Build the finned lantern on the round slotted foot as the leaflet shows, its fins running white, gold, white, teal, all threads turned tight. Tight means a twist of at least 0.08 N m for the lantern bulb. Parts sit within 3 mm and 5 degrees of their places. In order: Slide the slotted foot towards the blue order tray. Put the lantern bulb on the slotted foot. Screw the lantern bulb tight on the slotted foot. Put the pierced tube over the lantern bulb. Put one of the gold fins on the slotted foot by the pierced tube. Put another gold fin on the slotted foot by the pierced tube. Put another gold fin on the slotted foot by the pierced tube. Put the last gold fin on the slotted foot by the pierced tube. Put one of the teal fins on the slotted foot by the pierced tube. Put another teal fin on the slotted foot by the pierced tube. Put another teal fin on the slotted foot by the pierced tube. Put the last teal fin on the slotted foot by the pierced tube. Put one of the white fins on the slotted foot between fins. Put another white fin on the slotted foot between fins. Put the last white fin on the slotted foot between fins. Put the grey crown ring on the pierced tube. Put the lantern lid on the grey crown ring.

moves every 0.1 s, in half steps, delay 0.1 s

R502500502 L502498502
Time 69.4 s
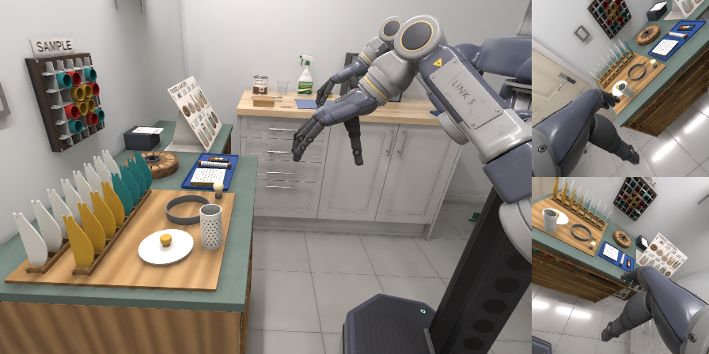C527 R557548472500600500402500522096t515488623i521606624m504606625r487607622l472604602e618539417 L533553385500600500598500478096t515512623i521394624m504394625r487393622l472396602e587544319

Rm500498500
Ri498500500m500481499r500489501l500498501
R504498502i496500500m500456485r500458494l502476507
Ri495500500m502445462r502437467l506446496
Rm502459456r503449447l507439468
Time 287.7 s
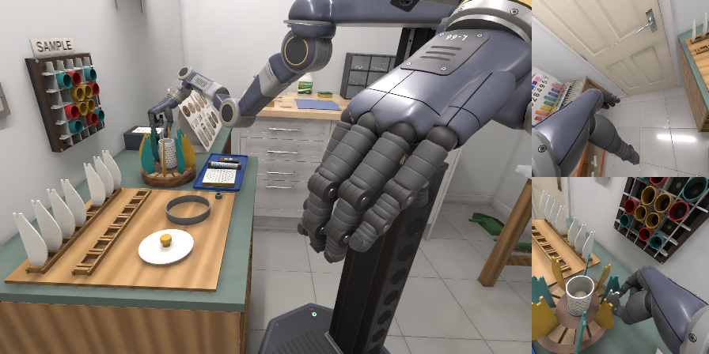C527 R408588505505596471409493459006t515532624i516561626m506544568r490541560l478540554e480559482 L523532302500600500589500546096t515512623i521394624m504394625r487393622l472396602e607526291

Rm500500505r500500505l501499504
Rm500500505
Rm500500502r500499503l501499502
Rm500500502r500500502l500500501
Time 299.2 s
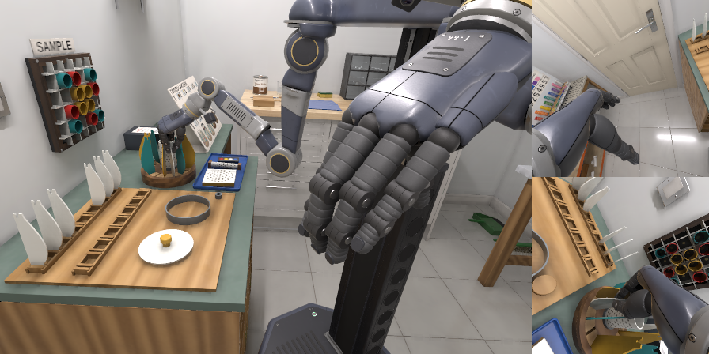C527 R427588470480595522411492456000t515539625i516552626m506545562r489543556l478542551e518584451 L523532302500600500589500546096t515512623i521394624m504394625r487393622l472396602e607526291

Rt500499500i500503500
Rt500498499i499505500
Rt501497500i499508501
Rt501493499i498516500m500499505r500499502l500499501
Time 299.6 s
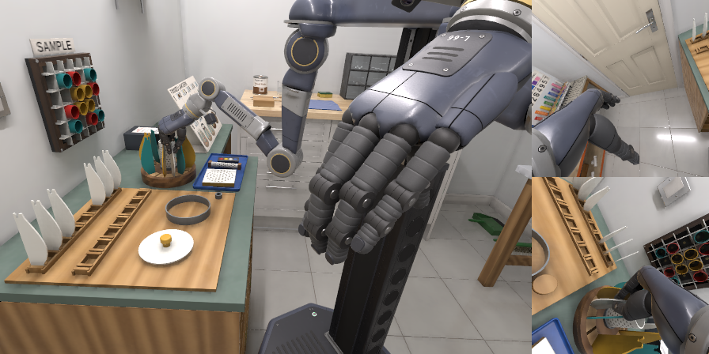C527 R427589470480595522411492456000t515536625i517552626m506545562r489543556l478542551e518584451 L523532302500600500589500546096t515512623i521394624m504394625r487393622l472396602e607526291

R502500501t500494500m500499506r500498506l501498505
Rt500498500i499508499m500499509r500499505l501498504
Ri500499499r500499503l501499506
Rm500500505r501498503
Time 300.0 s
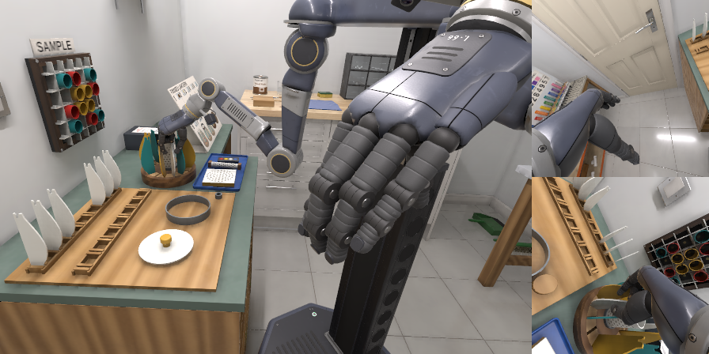C527 R427589470480595522411492456009t515531624i515566626m506543570r490541561l478540555e518584451 L523532302500600500589500546096t515512623i521394624m504394625r487393622l472396602e607526291

Rr501498503l500500504
Rm500500502r500499503l500500502
R502498501
R503496500r500501501
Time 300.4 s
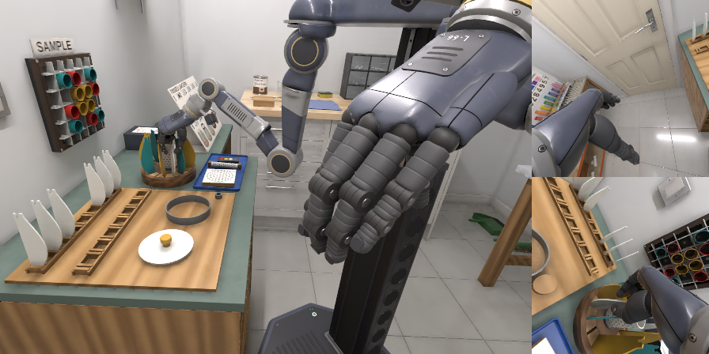C527 R427589470480595522411492456006t515531625i515562625m506543574r490539564l478539559e518584451 L523532302500600500589500546096t515512623i521394624m504394625r487393622l472396602e607526291

R510478483r500501501
R515460459500498500500r500501501
R504466431501486498500
R483482410501472498500r500500501
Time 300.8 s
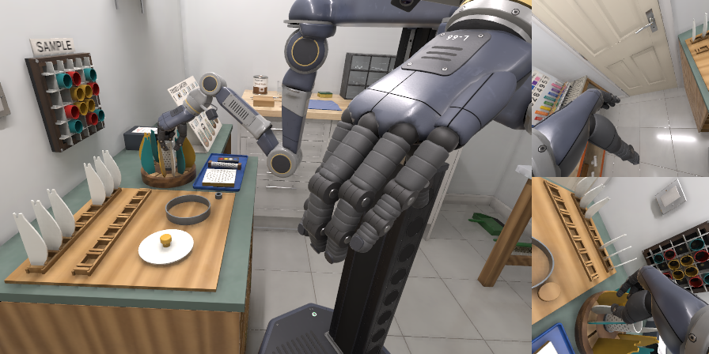C527 R429584464480595522412492454006t515531625i515562625m506543574r490540565l478539559e518584451 L523532302500600500589500546096t515512623i521394624m504394625r487393622l472396602e607526291

R467494400500466497500
R461500401500464497500
R460504403501462498500
R462504404501462498500
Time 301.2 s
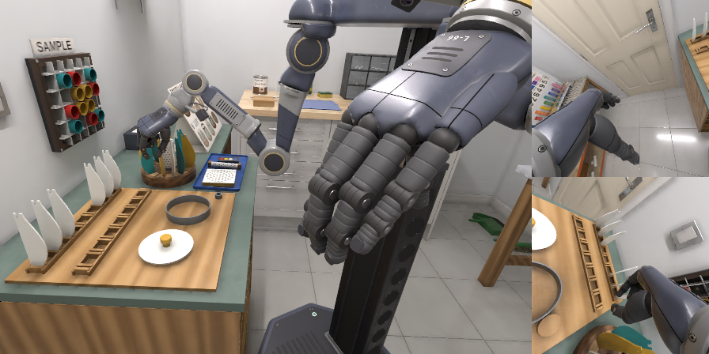C527 R420583439476596517429495430006t515531625i515562625m506543574r490540566l478539559e508582451 L523532302500600500589500546096t515512623i521394624m504394625r487393622l472396602e607526291

R462502404501462498500
R460502403501462498500
R460504403500462500500
R460504403500462500500
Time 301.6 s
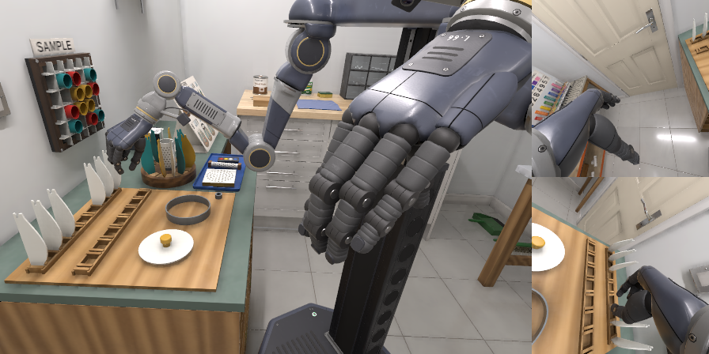C527 R412584419474596512449497414006t515531625i515562625m506543574r490540566l478539559e498579449 L523532302500600500589500546096t515512623i521394624m504394625r487393622l472396602e607526291

R459504405500462500500
R459504405500462500500
R459504405500464500500
R458506406502464501500
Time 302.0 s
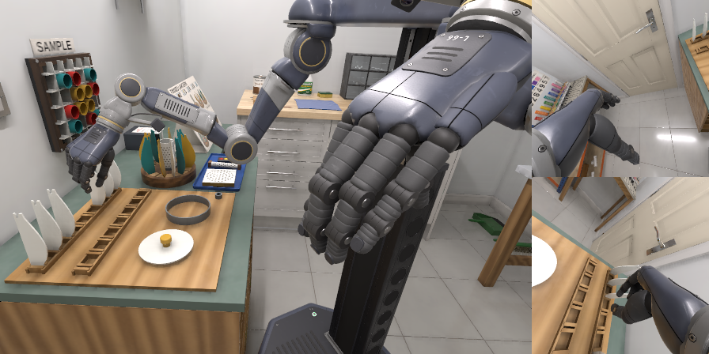C527 R401585394473596505479499402006t515531625i515562625m506543574r490540566l478539559e481569443 L523532302500600500589500546096t515512623i521394624m504394625r487393622l472396602e607526291

R453512415502466501500
R451520431500472500500
R457524461499484502500
R468524489
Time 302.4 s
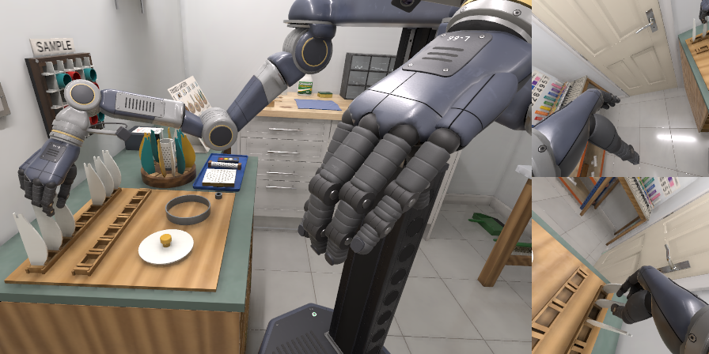C527 R391589379473596501500501400006t515531625i515562625m506543574r490540566l478539559e469556435 L523532301500600500589500546096t515512623i521394624m504394625r487393622l472396602e607526291

R482516504
R494504505
hold
hold
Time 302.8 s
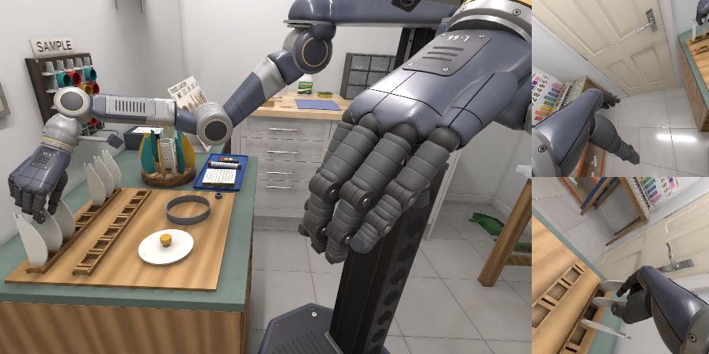C527 R388591379472596500500500400006t515531625i515562625m506543574r490540566l478539559e468555435 L524532302500600500589500546096t515512623i521394624m504394625r487393622l472396602e607526291

R500500503
hold
Rt499504500i500497500
Rt500505500i501495500
Rt500505500
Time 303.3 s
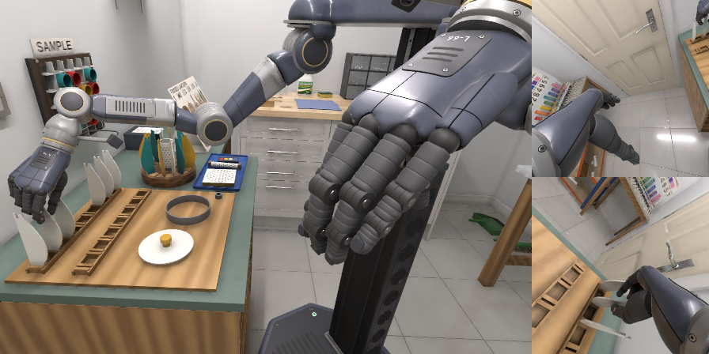C527 R388592379472596500500500400005t515532625i515562625m506543574r490540566l478539559e468555435 L523532302500600500589500546096t515512623i521394624m504394625r487393622l472396602e607526291

Rt500505500i500495500
Rt500505500i500495500
Rt500505500i500495500
Rt500505500i501495500
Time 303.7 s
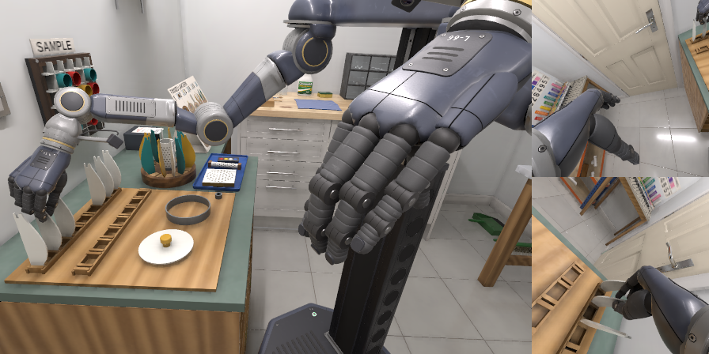C527 R388592379472596500500500400000t515539625i516555626m506543574r490540566l478539559e468555435 L523532302500600500589500546096t515512623i521394624m504394625r487393622l472396602e607526291

Rt500505498i501495498r500500499
Rt501509496i502491496m500500497r500500497l501500498
hold
Rt501510497i501490497m500500497r500500497l501500497
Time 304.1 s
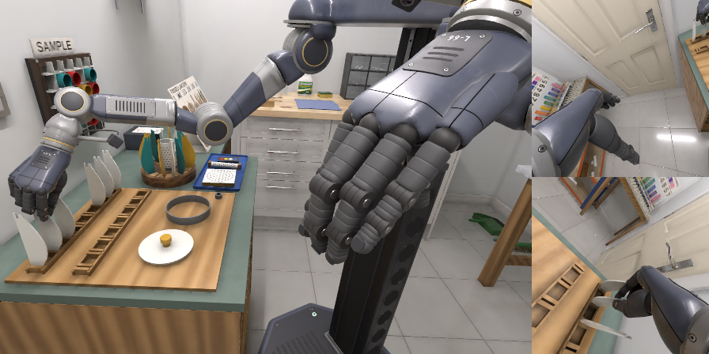C527 R388592379472596500500500400000t515540624i517554625m506543572r490540564l479540558e468555435 L523532302500600500589500546096t515512623i521394624m504394625r487393622l472396602e607526291

Rm500500497r500500497
R502494501m500500497r500500497l501500498
R502472501500504500500m500500497r500500497l500500498
R502444501500508500500
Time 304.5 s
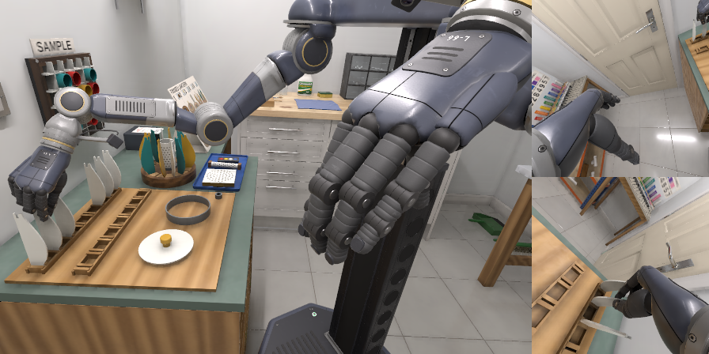C527 R388591379472596501499500400000t515540625i516553626m506543569r490540561l479540555e468554435 L523532302500600500589500546096t515512623i521394624m504394625r487393622l472396602e607526291

R503434502499520502500m500500497r500501497l500500498
R503436502499532502500
R503438500499536502500m500500497r500501498l500501498
R501436498499536502500
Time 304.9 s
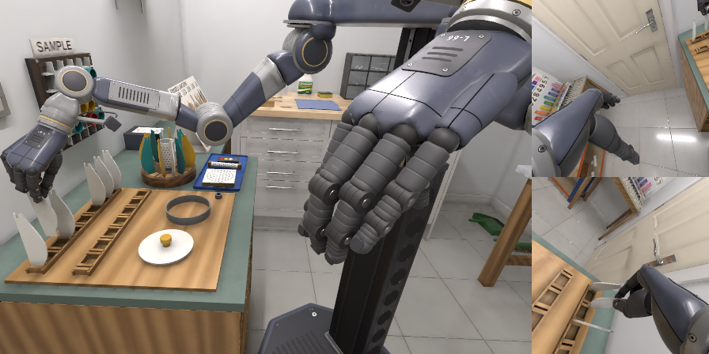C527 R388579379471596504485500401000t515540625i516553626m506544566r490540558l479540553e468555435 L523532302500600500589500546096t515512623i521394624m504394625r487393622l472396602e607526291

R502438501500536503500
R502438501500536503500m500501498r499501499l500501499
R500438500500536503500
R502440501500538503500
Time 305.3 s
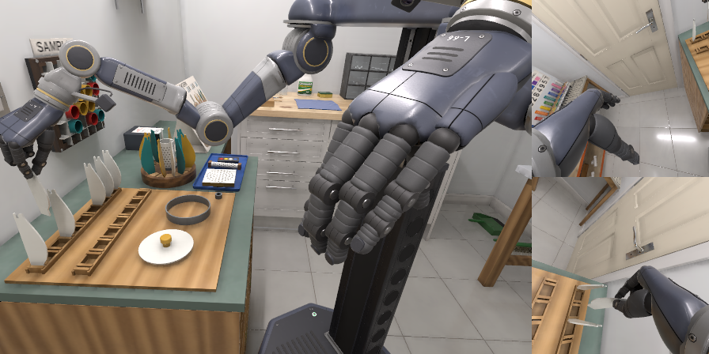C527 R388565379472595512458499409000t515540625i516553626m507544564r490541557l478541552e468553432 L523532302500600500589500546096t515512623i521394624m504394625r487393622l472396602e607526291

R502446507500538503500m500501500r500502499
R501452516500536503500
R501464528502536501500
R501474538502536501500
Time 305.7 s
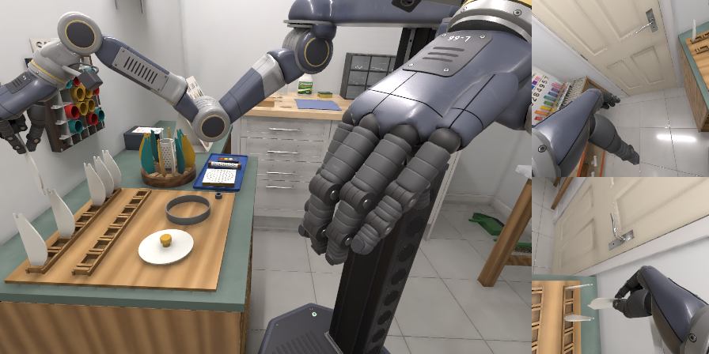C527 R388552381475595521431498427000t515540625i516554626m507545563r490543556l478541551e466549429 L523532301500600500589500546096t515512623i521394624m504394625r487393622l472396602e607526291

R501484548500536503500
R501492556500536503500
R500498560503536502500
R501498563503538502500
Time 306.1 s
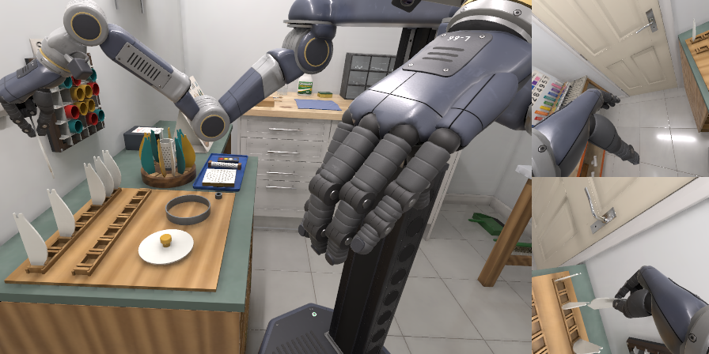C527 R388549392480594527414497449000t515540625i516553626m507545563r490543556l478541551e466550430 L523532302500600500589500546096t515512623i521394624m504394625r487393622l472396602e607526291

R501498563502538501500
R501498563502536501500
R501498563503536500500
R499498562504536501500
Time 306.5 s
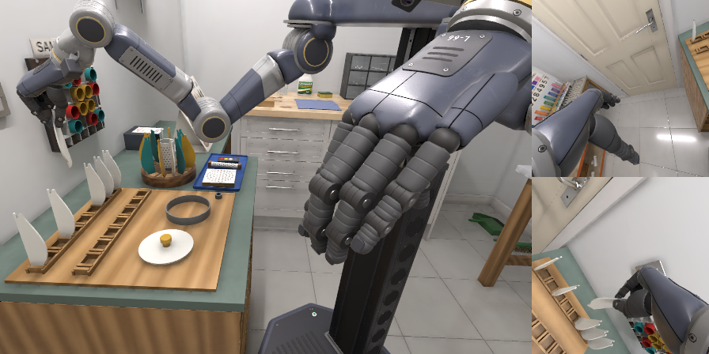C527 R389549406488593533403496476000t515540625i516553626m507545563r490543556l478541551e466551432 L523532302500600500589500546096t515512623i521394624m504394625r487393622l472396602e607526291

R499498562503536502500
R501500563502536501500
R501500563503538500500
R501498563503538500500
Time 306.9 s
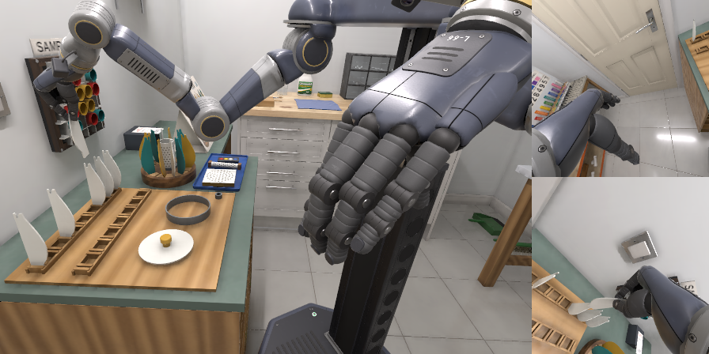C527 R389549418496593537400495500000t515540625i516553626m507545563r490543556l478541551e466551434 L523532302500600500589500546096t515512623i521394624m504394625r487393622l472396602e607526291

R501496563504536501500
R499498564504536501500
R499498564502536501500t503510497
R501498563503536500500
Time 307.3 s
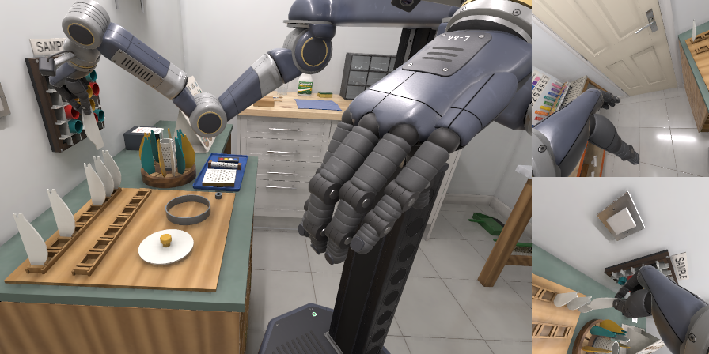C527 R389548433508592539405495532000t515540625i516553626m507545563r490543556l478541551e463549437 L523532302500600500589500546096t515512623i521394624m504394625r487393622l472396602e607526291

R501498563503536500500
R499498564503536500500
R501498563503536500500
R501498563503538500500
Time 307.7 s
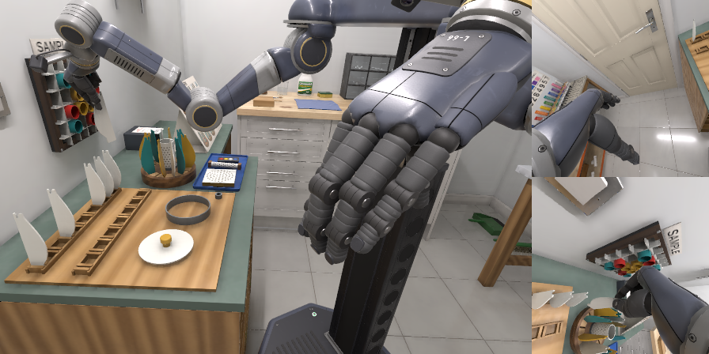C527 R389548447519591536418494557000t515540625i516554626m507545563r490543556l478541551e460545440 L523532302500600500589500546096t515512623i521394624m504394625r487393622l472396602e607526291

R499500564503538500500
R499498564503536500500
R502502564503536500500
R503510562503536500500
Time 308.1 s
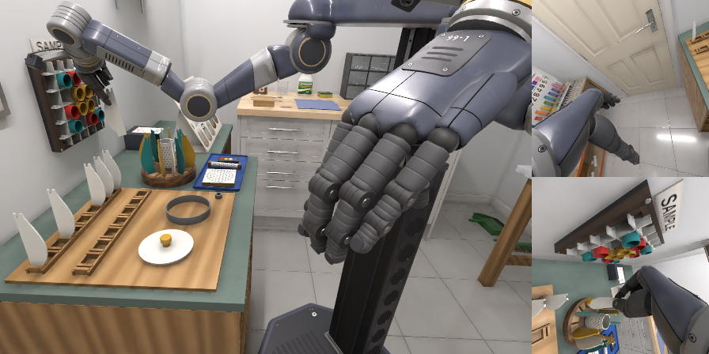C527 R389548461529591531438493578000t515540625i516554626m507545563r490543556l478541551e457539443 L523532302500600500589500546096t515512623i521394624m504394625r487393622l472396602e607526291

R503538560501532498500
R505568551501526498500
R508592533501516498500
R509600514502506501500
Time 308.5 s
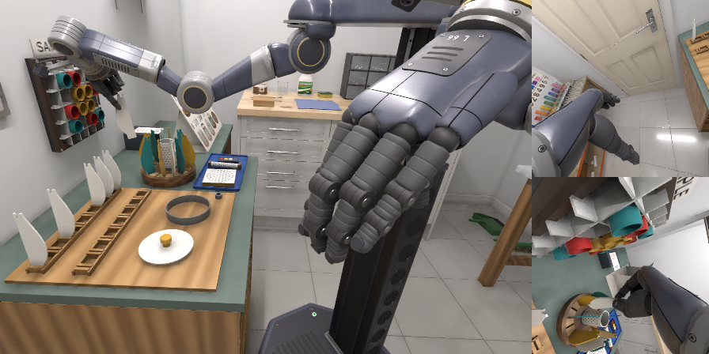C527 R390559473537590525457493590000t515540625i516554626m507545563r490543556l478541551e457540447 L523532302500600500589500546096t515512623i521394624m504394625r487393622l472396602e607526291

R514596511
R522584511
R526556515
R530526517
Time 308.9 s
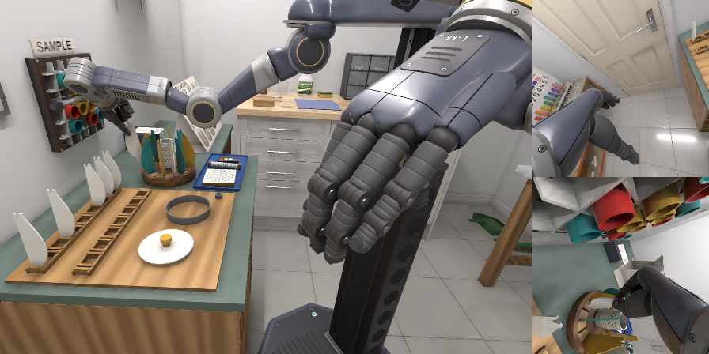C527 R393580475537590525458492590000t516540625i516554626m507545563r490543556l478541551e464551448 L523532302500600500589500546096t515512623i521394624m504394625r487393622l472396602e607526291

R522508511
R511502506
hold
hold
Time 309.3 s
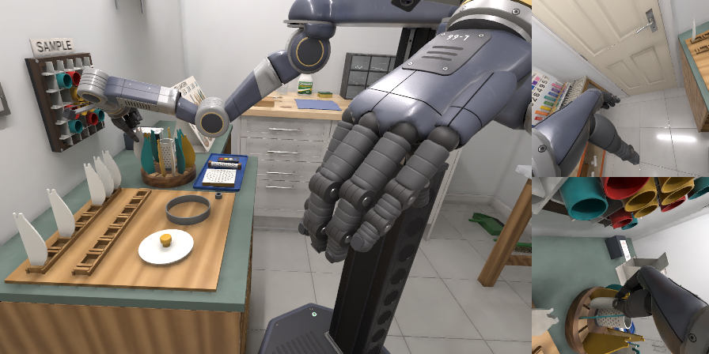C527 R397582477536590525458492590000t516540625i516554626m507545563r490543556l478541551e466554449 L523532302500600500589500546096t515512623i521394624m504394625r487393622l472396602e607526291

hold
hold
hold
R503502500498496499500
R504508498500492497500
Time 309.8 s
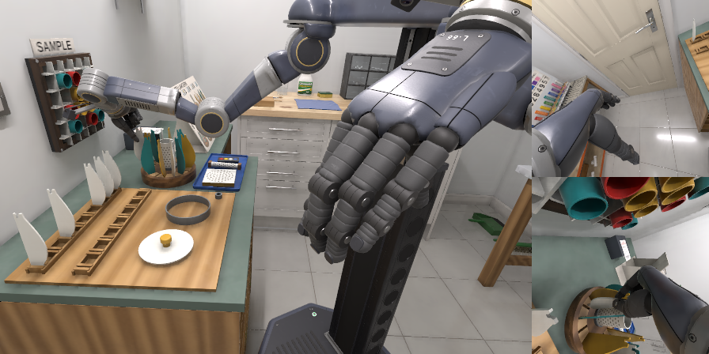C527 R397582477536590525457493590000t516540625i516554626m507545563r490543556l478541551e466555449 L523532302500600500589500546096t515512623i521394624m504394625r487393622l472396602e607526291

R505510496501492498500
R504510498500494500500
R502508501
R502508501
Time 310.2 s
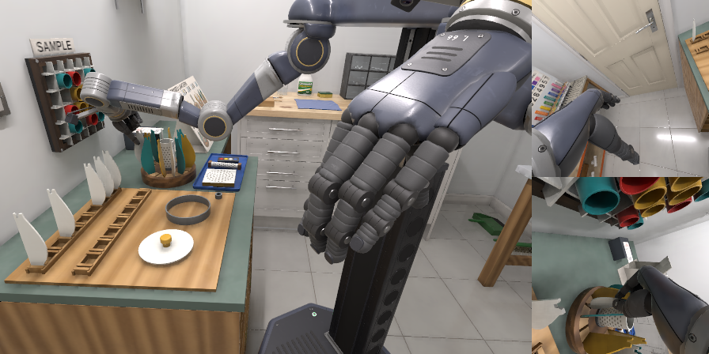C527 R397584476536589527453493588000t516540625i516554626m507545563r490543556l478541551e468557449 L523532302500600500589500546096t515512623i521394624m504394625r487393622l472396602e607526291

R500506500
R498504499
R497502498
R502500501496500505500
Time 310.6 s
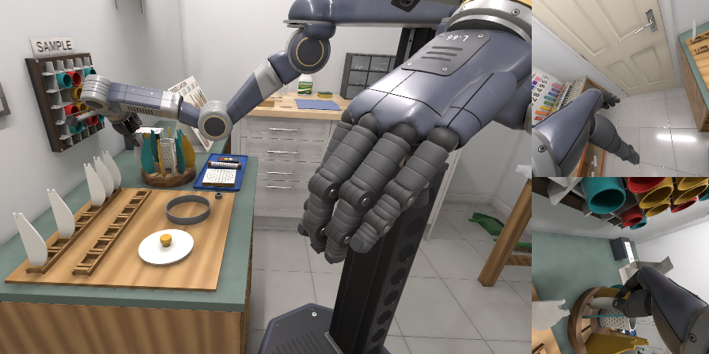C527 R397586476536589527453493588000t516540625i516554626m507545563r490543556l478541551e468556449 L523532302500600500589500546096t515512623i521394624m504394625r487393622l472396602e607526291

R508500506496500509500
R514500508494500511500t501509497
R514500508494500511500
R512502507496500509500
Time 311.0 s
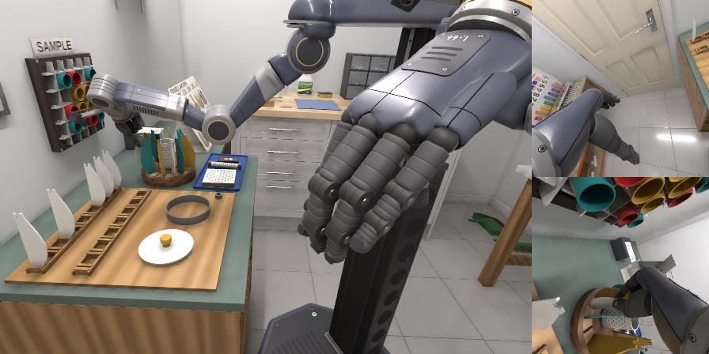C527 R398586477529593523453493588000t515540625i516554626m507545563r490543556l478541551e471561450 L523532302500600500589500546096t515512623i521394624m504394625r487393622l472396602e607526291

R511504506495500506500
R511504506495500506500
R510506507498500506500
R506508505e508506509
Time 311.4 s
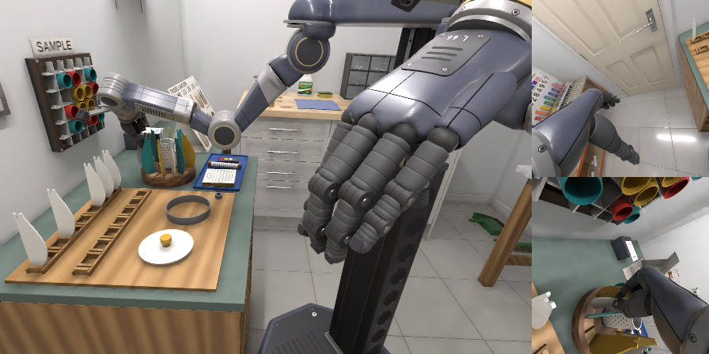C527 R400587478524595521453493588000t515540625i516554626m507545563r490543556l478541551e475564451 L523532302500600500589500546096t515512623i521394624m504394625r487393622l472396602e607526291

R505510504499502502500
R503508502
hold
hold
Rt502508497i502492497
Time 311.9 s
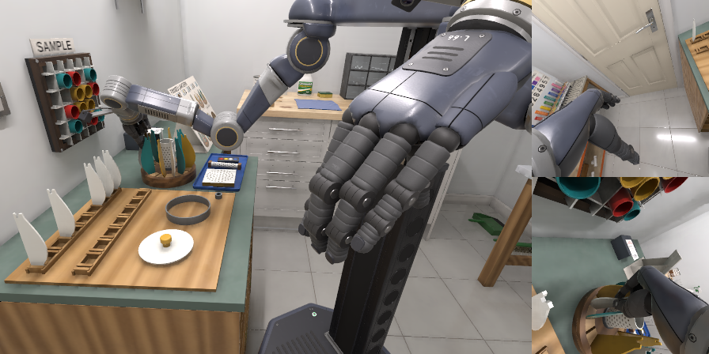C527 R400588478524595520454493589000t515540625i516554626m507545563r490543556l478541551e475564452 L523532302500600500589500546096t515512623i521394624m504394625r487393622l472396602e607526291

Rt501503499i501497499
Rt500499500i500501500
Rt500498500i499502500
Rt500497500i499503500
Rt500496500i499504500
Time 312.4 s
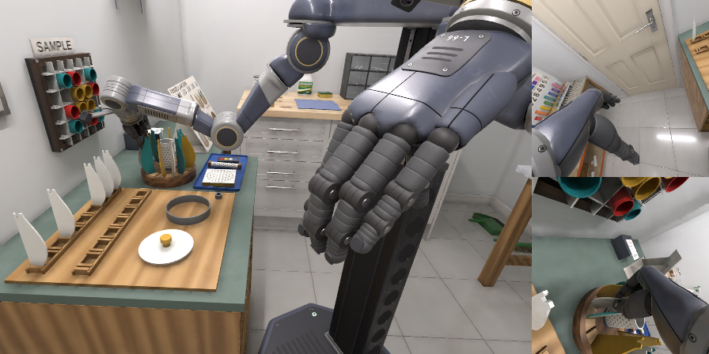C527 R400589478524595520454493589000t515538625i516556626m507545563r490543556l478541551e475564452 L523532302500600500589500546096t515512623i521394624m504394625r487393622l472396602e607526291

Rt500493500i499507500m500500503r500499502l500499503
Rm500498507r500498506
Rm500497506r500499504l501497504
Ri500501500m500499506r500497504l501499504
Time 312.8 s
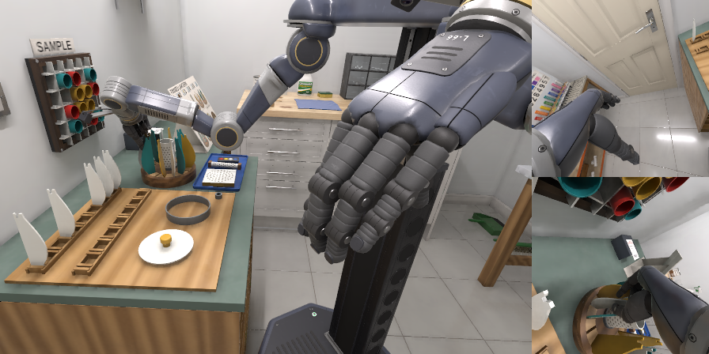C527 R400589478524595520454493589006t515532625i515562626m507543569r490541560l478540554e475564452 L523532302500600500589500546096t515512623i521394624m504394625r487393622l472396602e607526291

R502498501m500501504r500498504l501499504
hold
Rm500500502l500500502
Rr500500502
Rm500499501l500500501
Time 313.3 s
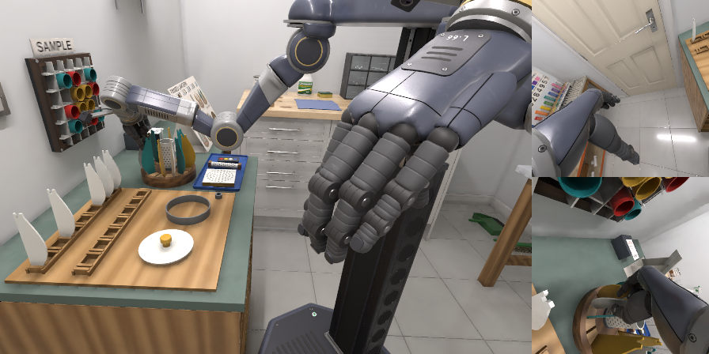C527 R400589478524595520454493589006t515531625i515562626m507544573r490539565l479539559e475564452 L523532302500600500589500546096t515512623i521394624m504394625r487393622l472396602e607526291

R502498501r500501501
R500494500r500501501
R486478492
R470462480499500502500
R473468470493508510500
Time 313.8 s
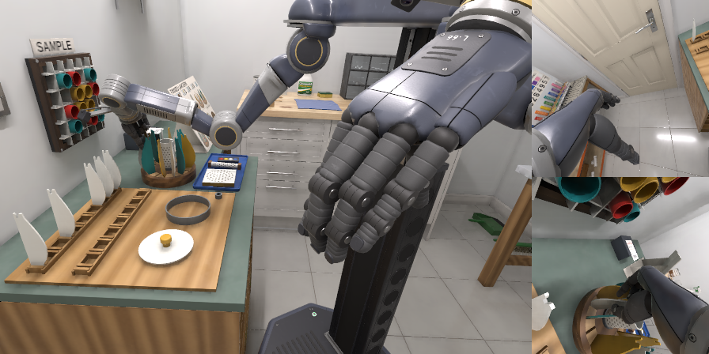C527 R398586477524595520454493589006t515531625i515562626m507543574r490540566l479539559e472561451 L523532302500600500589500546096t515512623i521394624m504394625r487393622l472396602e607526291

R485482464488516519500
R496492462488518523500
R503498465488520523500
R508504466488520523500
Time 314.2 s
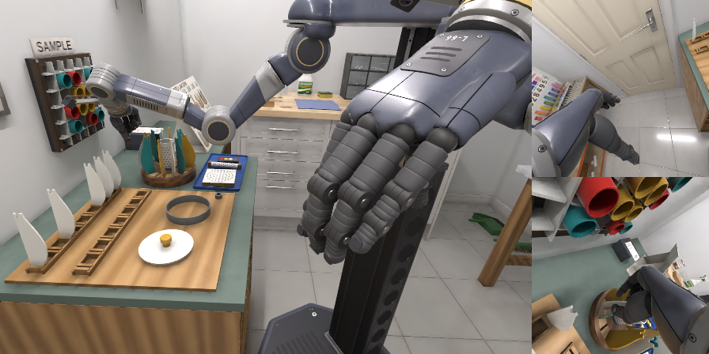C527 R394582469514598511464494593006t515531625i515562626m507543574r490540566l479539559e471560448 L523532302500600500589500546096t515512623i521394624m504394625r487393622l472396602e607526291

R507506468489522524500
R505508466489522524500
R506508465492520524500
R506508465494520525500
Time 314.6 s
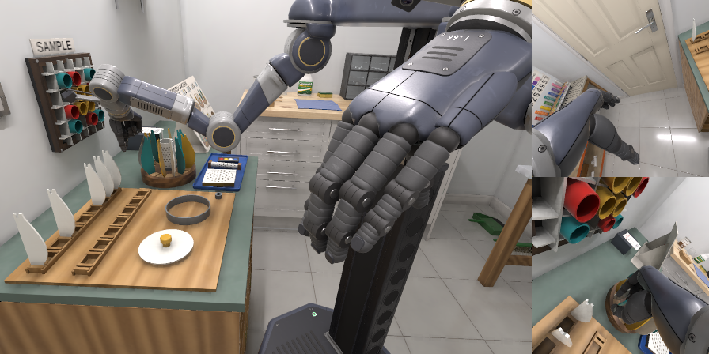C527 R394584460494600501482497598006t515531625i515562626m507543574r490540566l479539559e475564443 L523532302500600500589500546096t515512623i521394624m504394625r487393622l472396602e607526291

R503510465494522525500
R494516468495520524500
R484524475496516519500
R478528486497510510500
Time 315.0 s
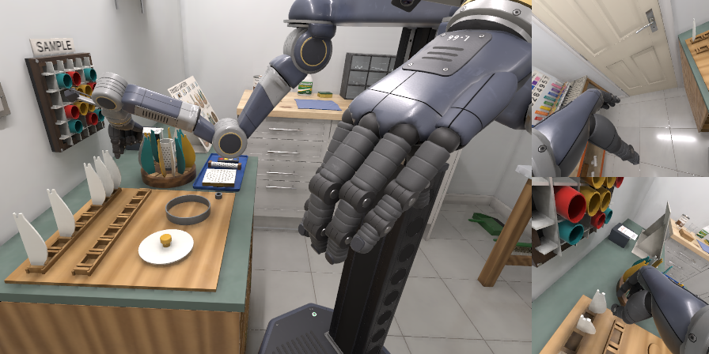C527 R393586453477597500496499600006t515531625i515562626m507543574r490540566l479539559e478566440 L523532302500600500589500546096t515512623i521394624m504394625r487393622l472396602e607526291

R475524496
R484514501
R495504504
hold
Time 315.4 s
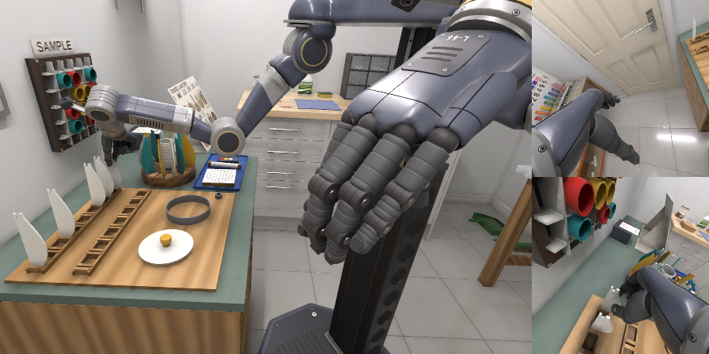C527 R388592451473596500501500600006t515531625i515562626m507543574r490540566l479539559e476564439 L523532302500600500589500546096t515512623i521394624m504394625r487393622l472396602e607526291

hold
hold
R502500501
Rt500504500i500495500
Rt500506500i500493500
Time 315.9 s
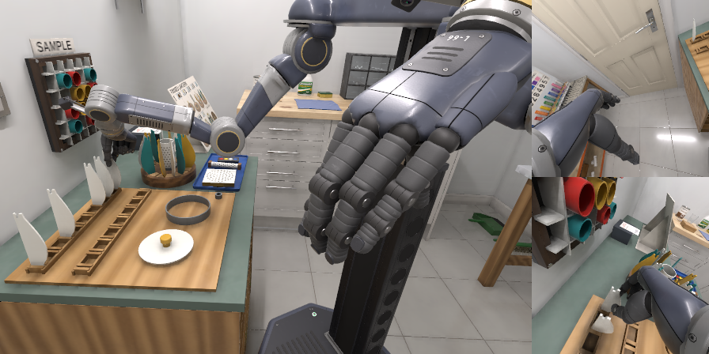C527 R388591451473596500501500600006t515531625i515562626m507543574r490540566l479539559e476564439 L523532302500600500589500546096t515512623i521394624m504394625r487393622l472396602e607526291

Ri501493500
Rt500506500i501492500
Rt500505500i501494499
Rt500505500
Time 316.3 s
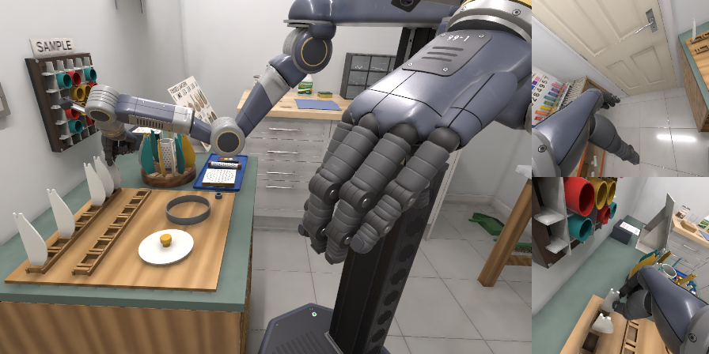C527 R388591451473596500501500600000t515538625i516553626m507543574r490540566l479539559e476564439 L523532302500600500589500546096t515512623i521394624m504394625r487393622l472396602e607526291

Rt501504498i501495498
Rt501509496i501493497m500500498r500500498l500501498
Rt501511495i501492497m500500497r500500497l501500497
Rt501512496m500500497l501501497
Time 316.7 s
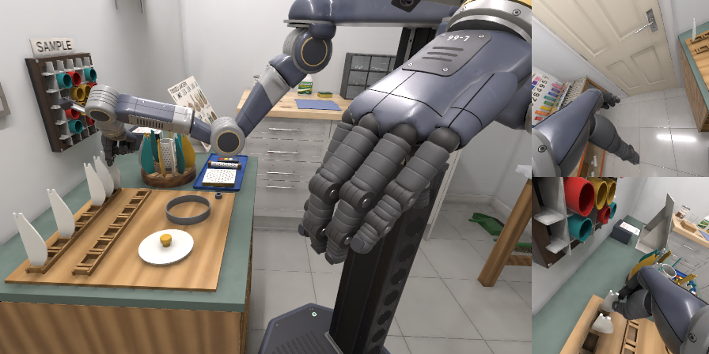C527 R388591451473596500501500600000t515537625i517550625m507543573r490540565l478539558e476564439 L523532302500600500589500546096t515512623i521394624m504394625r487393622l472396602e607526291

R502494501t501511497i501495498m500500497r500500497l501501497
R502470501500498503500m500500497r500500497
R502438501500494503500
R503412502502486501500m500500497r500500497l500500498
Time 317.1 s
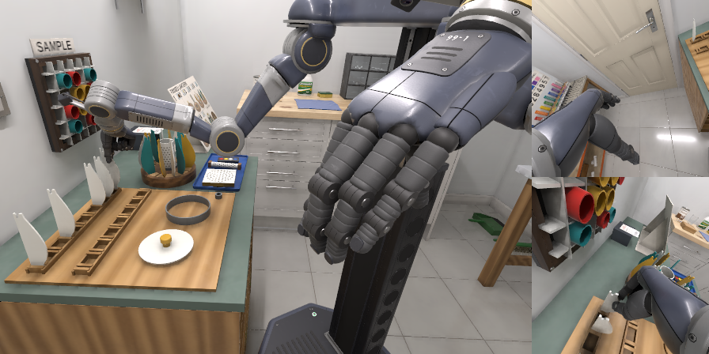C527 R388585451471596500499500600000t515537625i517550625m507543569r490540561l479540555e476564439 L523532302500600500589500546096t515512623i521394624m504394625r487393622l472396602e607526291

R503396502500478503500
R502390504500476503500m500500497r500501497l500500498
R504392505500476503500
R510400517499474504500m500500497r500501498l500501498
